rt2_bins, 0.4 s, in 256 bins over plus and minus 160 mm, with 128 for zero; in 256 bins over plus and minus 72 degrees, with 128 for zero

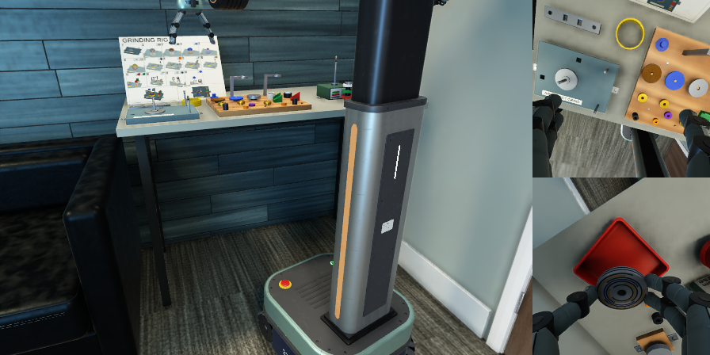R 297 -495 936, 9 -8 -99, 64 77 0, 49, tips 0 -34 145, 12 33 146, -12 33 147. L 563 239 1105, 0 0 -100, 0 -100 0, 126, tips 0 75 145, 12 -74 147, -12 -74 147. Base. Camera -677 709 1124, 78 -49 -39, -53 -85 -1

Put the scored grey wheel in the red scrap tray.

0 127 127 127 128 128 128 185 128 128 128 128 128 128 128 128 128 128 128 128 128 128 128 0 128 128 128 128 128 128 128 128 128 128 128 128
